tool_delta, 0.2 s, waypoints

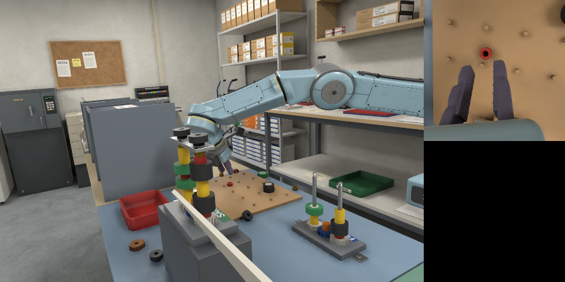R 30 276 818, 34 87 36, 72 0 -69, 24. Camera 344, -2 22 98, 100 8 0

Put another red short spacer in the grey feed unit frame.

R500497523500500500500
